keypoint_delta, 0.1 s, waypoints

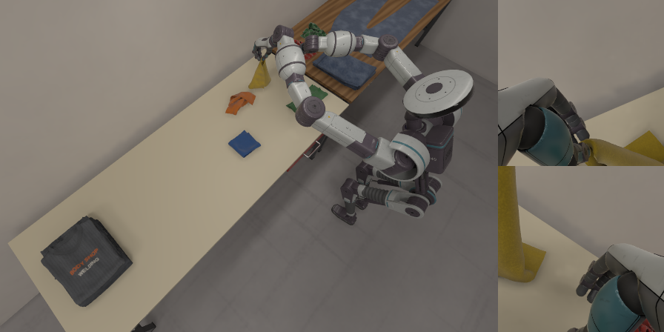R 296 1273 1378, -3 100 2, -73 -3 68, 51, tips 21 22 153, 30 93 154, 6 94 154. L 104 1108 1252, -3 100 1, 84 3 -54, 1, tips 22 -50 151, 29 -72 154, 6 -70 153. Base. Camera 2178, 2 90 43, 100 -2 0

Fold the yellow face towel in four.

R500499499505500497498501504t500500500 L500500500504500497497499502t500494498i500506498m500501500 B499501500
